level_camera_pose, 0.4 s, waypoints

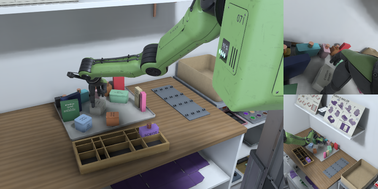R -191 593 1032, 0 100 0, 20 1 98, 86, tips 15 -4 125, 24 97 125, 6 97 125, -10 40 66. Base. Camera 662, 1 48 88, 100 -2 0
R452648508500600500520501598086t500500500i500500500m500500500r500500500 B500500500

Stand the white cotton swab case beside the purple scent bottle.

R452653508500600500520500598086
